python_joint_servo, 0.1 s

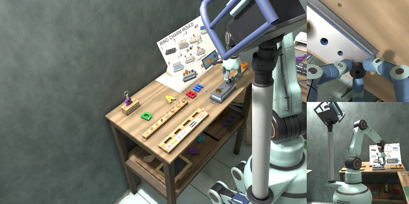R joints 27 10 114 7 46 39, 360 -189 65, 0 -1 -100, 34 -94 1, 19, tips 0 -18 146, 15 8 146, -15 9 146. Torso joints 143. Base. Camera -285 719 923, 62 -40 -68, -61 -79 -9
arm.servo_j([0.477, 0.166, 1.990, 0.123, 0.804, 0.672])
arm.gripper.move(0.019)
arm.move_thumb(0.000, -0.018, 0.146)
arm.move_index(0.015, 0.008, 0.146)
arm.move_middle(-0.015, 0.009, 0.146)
torso.move(0.143)
base.move(0.000, 0.000, 0.000)

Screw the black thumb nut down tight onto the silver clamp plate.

arm.servo_j([0.482, 0.163, 1.996, 0.132, 0.800, 1.176])
arm.gripper.move(0.004)
arm.move_thumb(0.000, -0.008, 0.141)
arm.move_index(0.001, 0.001, 0.139)
arm.move_middle(-0.005, 0.001, 0.140)
